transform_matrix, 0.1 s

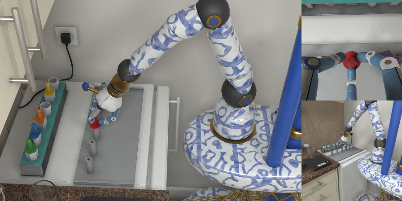R 537 29 959, 49 -1 -87, -45 -86 -25, 26, tips 0 -21 146, 18 10 146, -18 10 147. Base. Camera 278 1158 2091, 4 -74 -68, -100 -6 0
matrix: 0.742 -0.453 0.495 0.537 -0.516 -0.857 -0.011 0.029 0.429 -0.247 -0.869 0.959; gripper: 0.026; thumb: 0.000 -0.021 0.146; index: 0.018 0.010 0.146; middle: -0.018 0.010 0.147
base: 0.000 0.000 0.000

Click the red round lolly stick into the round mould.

matrix: 0.741 -0.453 0.495 0.537 -0.516 -0.856 -0.011 0.029 0.429 -0.247 -0.869 0.960; gripper: 0.019; thumb: 0.000 -0.017 0.146; index: 0.014 0.008 0.146; middle: -0.014 0.008 0.147
